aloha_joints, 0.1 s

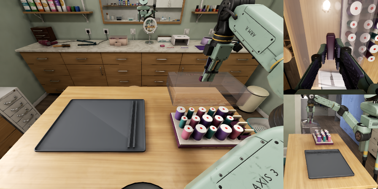R joints 72 118 -77 70 -67 110 94, 694 -290 220, 1 -1 -100, -100 -1 -1, 18. Torso joints 592. Base. Camera 242 1 473, 78 1 -63, 1 -100 0
[1.253, 2.066, -1.352, 1.215, -1.166, 1.911, 1.649, 0.15, 0.592, 0.000, 0.000, 0.000]

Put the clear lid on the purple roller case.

[1.430, 1.985, -1.179, 1.419, -1.183, 1.990, 1.715, 0.06, 0.592, 0.000, 0.000, 0.000]
